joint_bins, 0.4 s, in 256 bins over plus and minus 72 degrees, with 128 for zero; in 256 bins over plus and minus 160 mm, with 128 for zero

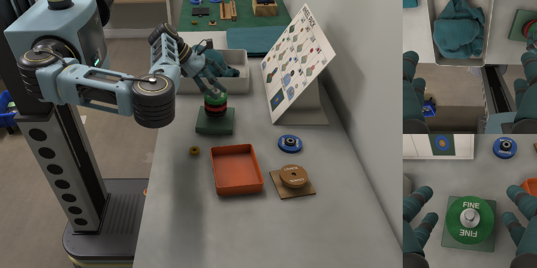R joints 85 23 -90 121 -140 96 5, 480 -16 165, 71 -1 -70, -1 -100 0, 83, tips 19 -49 131, 19 50 131, -19 50 131, -19 -49 131. L joints 147 33 -127 75 -47 102 -59, 479 233 397, 0 0 -100, 0 -100 0, 112, tips 19 66 131, 19 -66 131, -19 -66 131, -19 66 131. Torso joints 652. Base. Camera 456 -877 716, -3 75 -66, 100 1 -3

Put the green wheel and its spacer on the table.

126 128 125 127 125 126 129 189 128 128 128 128 128 128 128 128 128 128 128 128 128 128 128 128 128 128 128 255 128 128 128 128 128 128 128 128 128 128 128 128 128 128 128 128
